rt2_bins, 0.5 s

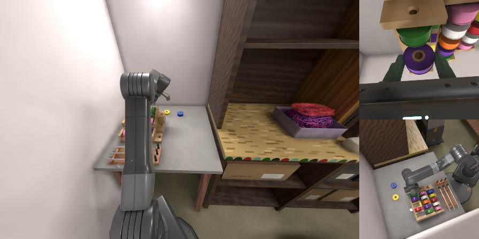R 665 -288 165, 33 47 -82, -81 58 0, 55. Base. Camera -96 -51 619, 66 -45 -60, -56 -83 0

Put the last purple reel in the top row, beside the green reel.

0 128 127 113 128 128 128 138 128 128 128
